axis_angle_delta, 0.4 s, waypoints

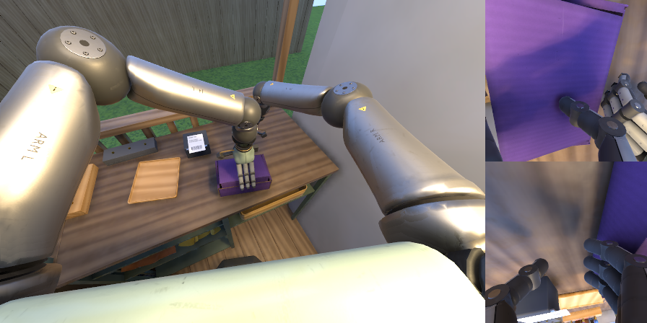R 649 -52 63, -13 43 -89, -99 -7 11, 43, tips 0 -31 145, 23 30 147, 0 29 147, -23 30 146. L 524 -59 104, 17 1 -98, 98 8 17, 85, tips 0 1 142, 23 -103 129, 0 -102 130, -23 -103 129. Base. Head -7 53. Camera 130 -10 657, 59 -7 -80, -12 -99 0

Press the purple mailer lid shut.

right position: 0.0 0.0 0.0; gripper: 4.3; thumb: 0.0 0.0 0.0; index: 0.0 0.0 0.0; middle: 0.0 0.0 0.0; ring: 0.0 0.0 0.0
left position: -0.3 0.0 -0.7; rotation: -0.04 0.99 -0.11 4.0; gripper: 10.0; thumb: 0.0 1.5 -0.1; index: 0.0 0.0 0.0; middle: 0.0 -0.1 0.0; ring: 0.0 0.0 0.0
base: 0.0 0.0 0.0
head: -0.1 0.1
